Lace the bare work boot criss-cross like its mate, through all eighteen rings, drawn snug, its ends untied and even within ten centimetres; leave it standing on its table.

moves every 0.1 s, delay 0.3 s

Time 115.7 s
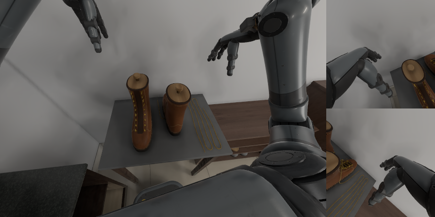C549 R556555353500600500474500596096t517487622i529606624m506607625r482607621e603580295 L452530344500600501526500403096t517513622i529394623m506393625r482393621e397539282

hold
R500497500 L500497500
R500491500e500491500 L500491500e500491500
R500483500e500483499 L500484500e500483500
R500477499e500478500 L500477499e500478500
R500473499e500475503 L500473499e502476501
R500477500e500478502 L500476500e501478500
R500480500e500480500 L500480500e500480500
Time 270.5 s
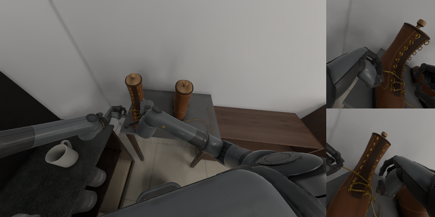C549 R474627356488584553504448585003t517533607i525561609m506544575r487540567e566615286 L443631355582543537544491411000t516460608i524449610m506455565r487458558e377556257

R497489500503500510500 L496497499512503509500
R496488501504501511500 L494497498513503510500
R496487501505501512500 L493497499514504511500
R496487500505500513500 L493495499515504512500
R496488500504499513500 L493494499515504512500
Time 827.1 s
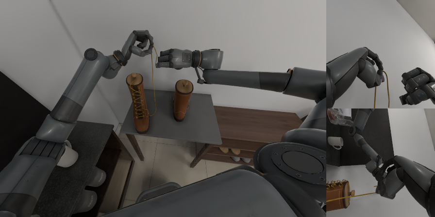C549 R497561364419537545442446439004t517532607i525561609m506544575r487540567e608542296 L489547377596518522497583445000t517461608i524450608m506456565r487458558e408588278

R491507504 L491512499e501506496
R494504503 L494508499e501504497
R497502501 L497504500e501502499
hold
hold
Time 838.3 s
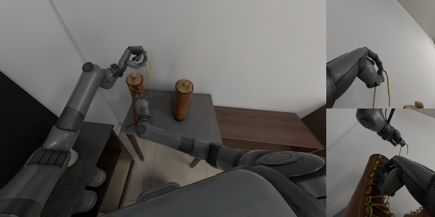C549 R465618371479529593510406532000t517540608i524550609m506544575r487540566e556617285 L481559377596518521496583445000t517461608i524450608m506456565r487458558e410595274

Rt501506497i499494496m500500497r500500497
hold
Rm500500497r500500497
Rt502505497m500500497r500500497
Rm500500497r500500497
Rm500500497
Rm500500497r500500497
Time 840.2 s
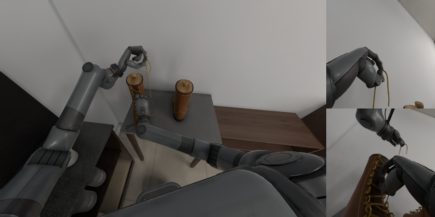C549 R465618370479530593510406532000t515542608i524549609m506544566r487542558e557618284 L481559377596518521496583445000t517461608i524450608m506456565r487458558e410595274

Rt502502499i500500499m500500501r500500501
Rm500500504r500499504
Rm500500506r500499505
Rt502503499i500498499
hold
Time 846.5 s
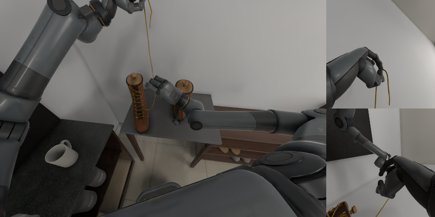C549 R488571343425505566461416463003t517532607i525560609m506544575r487540567e613565288 L487506372596518521496583445000t517461608i524450608m506456565r487458558e398559283

R512490529504491485500 L506473495e502475497
R510493533503492484500 L503486499e502486499
R509494533502493484500 L500495501
R507496526501495487500 L500499500
R504497517501496491500 L500500499
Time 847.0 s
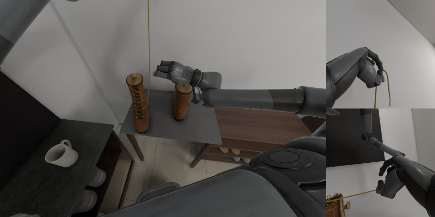C549 R496562351418522553448433447003t517532607i525560609m506544575r487540567e614546287 L492482367596518522496583445000t517461608i524450608m506456565r487458558e397536282

R502498509501498495500
R501498503
hold
hold
hold
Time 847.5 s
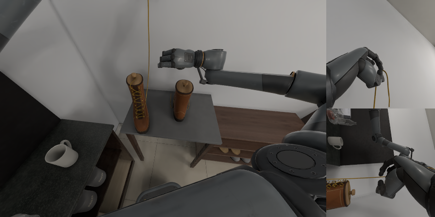C549 R499561363420538546440446440003t517532607i525560609m506544575r487540567e610544293 L493481366596518522497583445000t517461608i524450608m506456565r487458558e398535282

hold
hold
hold
hold
hold
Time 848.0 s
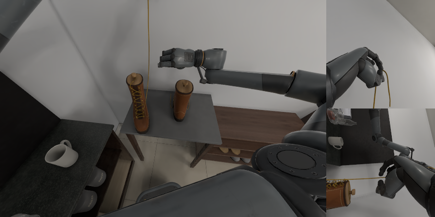C549 R499560363420538546440446440003t517532607i525560609m506544575r487540567e610544293 L493481366596518522497583445000t517461608i524450608m506456565r487458558e397535282

hold
hold
L500499500
R500500500 L500497500
L500496499
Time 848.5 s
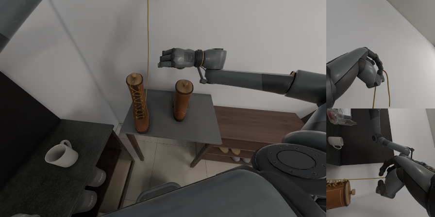C549 R499560363420538546440446441003t517532607i525560609m506544575r487540567e610544293 L493481367596518522497583445000t517461608i524450608m506456565r487458558e398535282

L500497499
L499497500
L499497500
L500496500
L500496500
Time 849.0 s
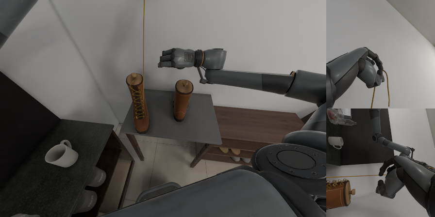C549 R500560363420538546440446441003t517532607i525560609m506544575r487540567e610544293 L493480366596518522497583445000t517461608i524450608m506456565r487458558e398534282

L500497499
L500496499
L500496499
L500497500
L500497500
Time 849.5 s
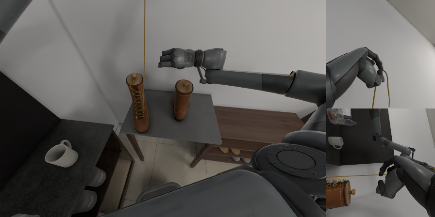C549 R499560363420538546440446441003t517532607i525560609m506544575r487540567e610544293 L493478366596518522497583445000t517461608i524450608m506456565r487458558e398534282

L500496499
L500496499
L500496499
L500500499
hold
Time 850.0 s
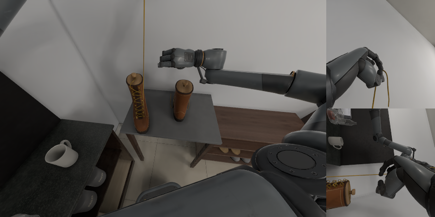C550 R499560363420538546440446441003t517532607i525560609m506544575r487540567e610544293 L493477366596518522497583445000t517461608i524450608m506456565r487458558e399533282

hold
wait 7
L500499500
L500498500
L500497499
L500496499
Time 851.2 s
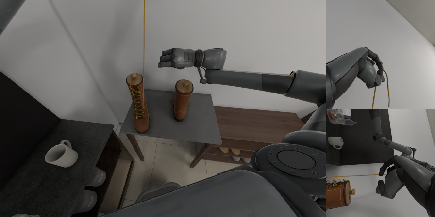C549 R499560363420538546440446441003t517532607i525560609m506544575r487540567e610544293 L492477366596518522497583445000t517461608i524450608m506456565r487458558e399533282

L500496499
L500496499
L500496499
L501495499
L501495499
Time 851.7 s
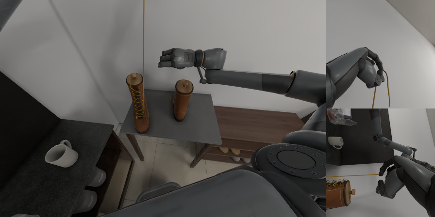C549 R500560363420538546440446441003t517532607i525560609m506544575r487540567e610544293 L492476366596518522497583445000t517461608i524450608m506456565r487458558e399532282

L500495499
L500495499501500500500
L500496499
L500500499500500500500
L501500498
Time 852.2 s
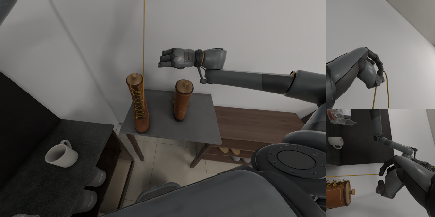C550 R500560363420538546440446441003t517532607i525560609m506544575r487540567e610544293 L493474366596518522497583445000t516462608i524451608m506456565r487458558e399531282

hold
hold
hold
hold
hold
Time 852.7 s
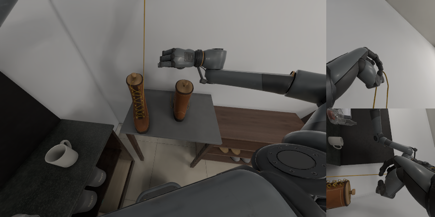C549 R500560363420538546440446441003t517532607i525560609m506544575r487540567e610544293 L493474366596518522497583445000t516462609i524451608m506456565r487458558e400531282

hold
hold
hold
hold
hold
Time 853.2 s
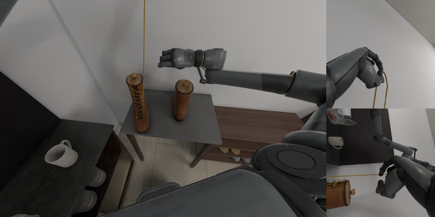C550 R500560363420538546440446441003t517532607i525560609m506544575r487540567e610544293 L493474366596518522497583445000t516462609i524451608m506456565r487458558e400531282

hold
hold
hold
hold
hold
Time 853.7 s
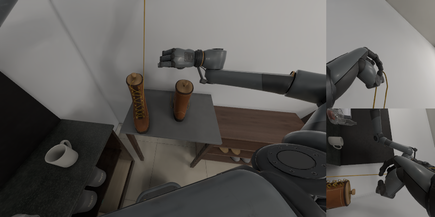C550 R500560363420538546440446441003t517532607i525560609m506544575r487540567e610544293 L493474366596518522497583445000t516462609i524451608m506456565r487458558e400531282

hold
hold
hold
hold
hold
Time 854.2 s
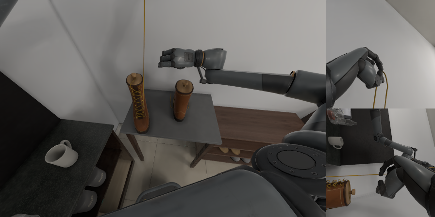C550 R500560363420538546440446441003t517532607i525560609m506544575r487540567e610544293 L493474366596518522497583445000t516462609i524451608m506456565r487458558e400531282

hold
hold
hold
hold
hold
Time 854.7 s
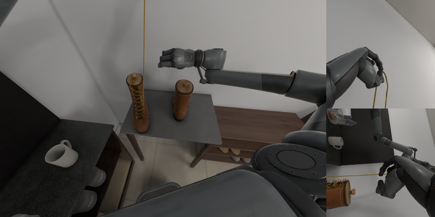C550 R500560363420538546440446441003t517532607i525560609m506544575r487540567e610544293 L493474366596518522497583445000t516462609i524451608m506456565r487458558e400531282

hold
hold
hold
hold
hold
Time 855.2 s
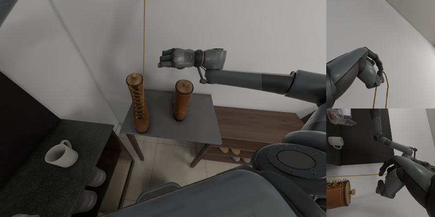C550 R500560363420538546440446441003t517532607i525560609m506544575r487540567e610544293 L493474366596518522497583445000t516462609i524451608m506456565r487458558e400531282

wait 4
Ri500499500 L503506501
Rt501503499i500497499m500500499r500500499 L507515503
Rt501500500i500499500m500500501r500501500 L513528508
Rt501502499i500497499m500500499r500500499 L517540512
Rt500500501i500500501m500500501r500500501 L518547513500501500500
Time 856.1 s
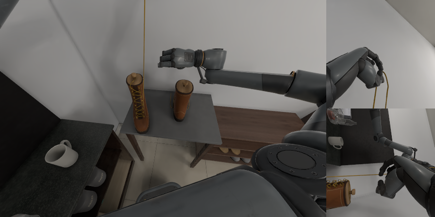C549 R500560363420538546440446441003t517532607i525560609m506544575r487540567e610544293 L493475367596518522497583445000t516462609i524451608m506456565r487458558e400532282

L515549513
R500500498500500501500 L506550510
R500501493500501502500i500501500 L497550507e503544500
R500503483499503505500 L489550504
R499505473498505509500 L485550502
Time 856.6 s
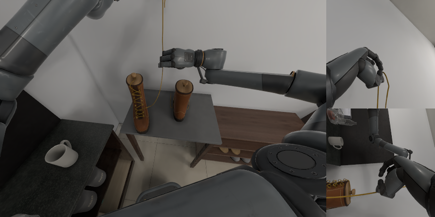C550 R499560363420538546440446441001t518534607i525558609m506544575r487540567e610544293 L501496372596518521496583445000t516462609i524450608m506456565r487458558e403546287

R498509467497507513500 L484551502
R496514466496509514500 L484551503
R491521476495511514500 L483552504e511544486
R487526488494512513500e500523504 L483550504e511537486
R483529498493512513500e496537512 L483547504500501499500e511531487
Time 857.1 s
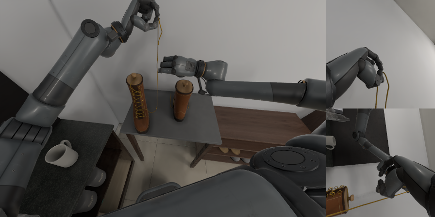C549 R499563353419529551444437447001t518534608i525559609m506544575r487540567e615543286 L496524375596518522497583445000t516462609i524450608m506456565r487458558e405573284

R481530504493512512500e493547513 L484541503
R480530506492513511500e488552512 L486533501
R481529506491513510500e485550509 L487525500
R481529505491513508500e482547507 L489517499
R481528505490514508500e479545505 L493512500
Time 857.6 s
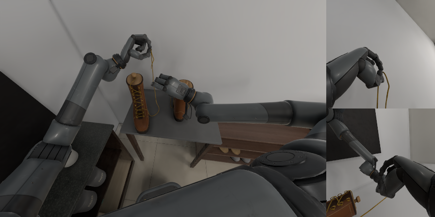C549 R492576348427516566453418467001t518534608i525559609m506544575r487540567e614558287 L486550377596517521497584445000t516462609i524450608m506456565r487458558e411592277

R482527506489514508500 L497506500
R483526506489513507500 L499502500
R483525505488513506500
R482524505487513505500
R482524506487513504500
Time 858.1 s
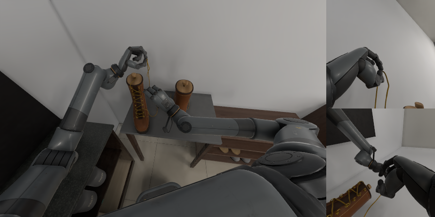C549 R482593352443518580463407494001t518534608i525559609m506544575r487540567e603585291 L482559378596517521497584445000t516462609i524450608m506456565r487458558e412596274

R483523506487512504500
R484522507486512504500
R484520508485512504500
R484518509485512503500
R484517511486511502500
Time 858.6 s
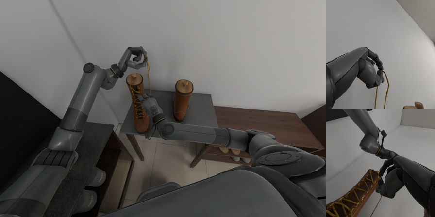C549 R473607355460533586474406524001t518534608i525559609m506544575r487540567e587602290 L482559378596517521497584445000t516462609i524450608m506456565r487458558e412596274

R487514510488508502500
R490510508491506502500
R494505505495504501500
R498501502498502500500
hold
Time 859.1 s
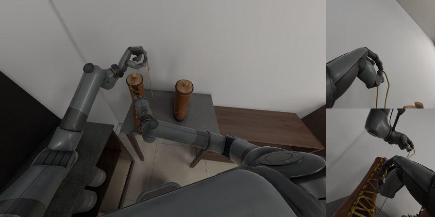C549 R465618360475553581487415551001t518534608i525559609m506544575r487540567e570611290 L482559378596517521497583445000t516462609i524450608m506456565r487458558e413596274

hold
hold
hold
hold
hold
